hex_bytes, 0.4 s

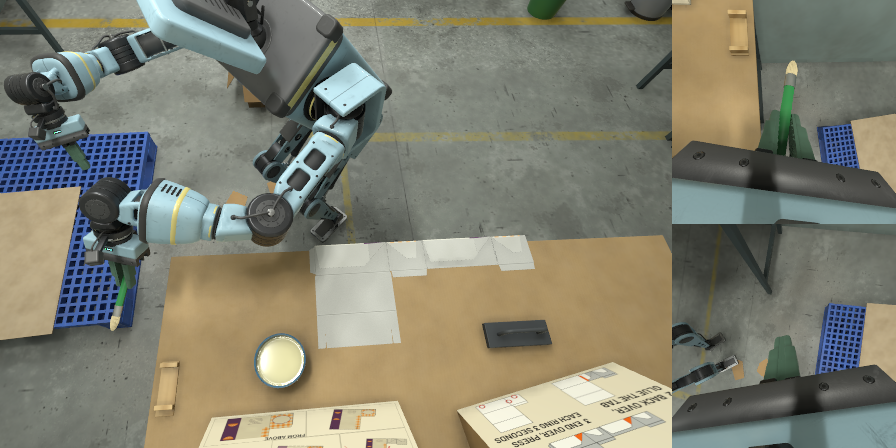R -654 838 567, 19 90 -39, -90 0 -43, 0. L -440 796 230, -11 85 -52, -98 1 21, 14. Base. Camera 1679, 4 90 43, 100 -4 0

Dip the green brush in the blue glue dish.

800800800800800800FFF6BE9436B47A172988BFFF800800800
